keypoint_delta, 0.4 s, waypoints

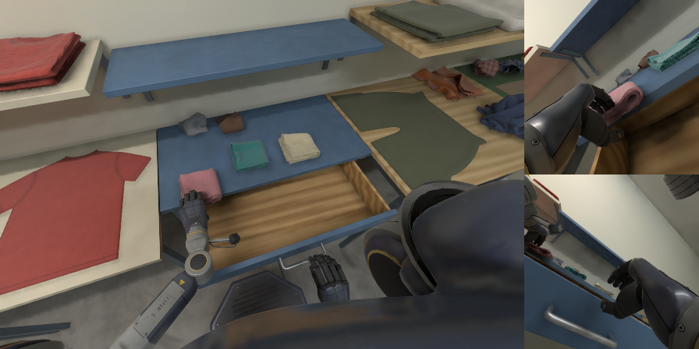R 153 632 100, -28 37 88, -11 -93 36, 35, tips 15 22 125, 21 72 125, 4 72 125, -12 72 121, -28 75 109. L -214 626 297, -21 74 64, 23 67 -71, 47, tips 15 -16 124, 21 -78 125, 4 -78 125, -12 -78 121, -27 -79 109. Base. Head -18 56. Camera 1432, 0 83 56, 100 0 0

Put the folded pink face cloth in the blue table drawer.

R500500500t500500500i500500500m500500500r500500500 L499496502499494507503507494t500495500i501505499m500505500r500505500l500506500 B500500500 E501500
